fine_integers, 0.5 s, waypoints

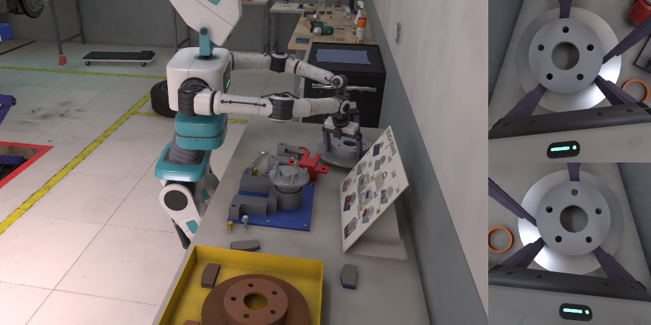R 627 19 53, 18 30 -94, 86 -52 0, 128. L 637 135 52, 13 -33 -94, -93 -36 0, 128. Base. Camera 358 -1719 909, -8 88 -47, 100 9 0
62684,1869,5295,-25479,-14391,-4653,12800,63716,13550,5248,23937,-16476,4358,12761,0,0,0

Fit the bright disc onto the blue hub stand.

63026,3753,5285,-25340,-14313,-4950,12800,63786,11545,5239,23822,-16386,4603,12575,24,5,1
